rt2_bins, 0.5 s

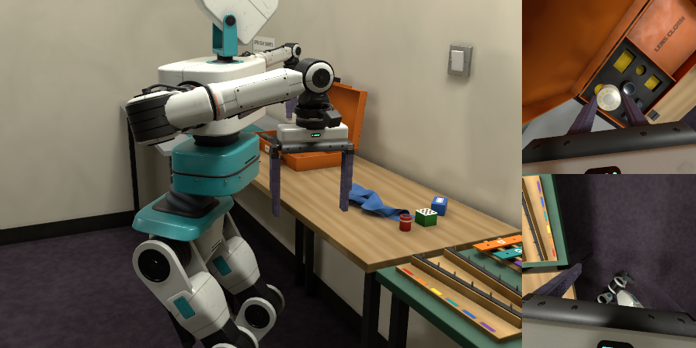R 400 -361 189, 0 0 -100, -87 -50 0, 128. L 20 809 133, 1 -1 -100, -2 -100 1, 55. Base. Camera 644 -1345 576, -32 90 -30, 94 33 -1

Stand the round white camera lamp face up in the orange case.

0 128 128 128 128 128 128 0 117 145 92 128 128 124 157 128 128 128
